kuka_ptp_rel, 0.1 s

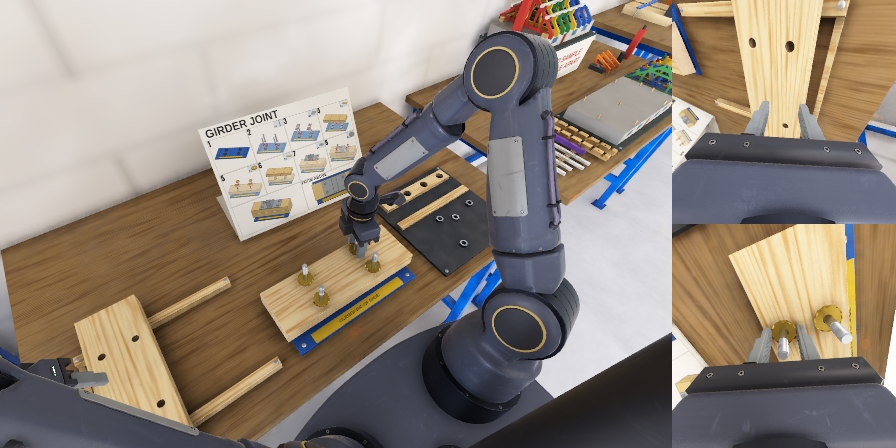R joints -7 38 -5 112 -30 34 -47, 426 -182 61, 0 0 -100, -97 24 0, 36. L joints 23 33 -23 91 25 58 122, 430 408 98, 12 -42 -90, 5 91 -42, 42. Torso joints 582. Base. Camera 43 192 760, 51 -41 -76, -59 -80 3

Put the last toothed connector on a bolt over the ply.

R: PTP_REL {A1 0.01, A2 -0.02, A3 0.00, A4 -0.06, A5 0.01, A6 0.08, A7 -0.04}
R: GRIP(51.0)
L: GRIP(41.9)
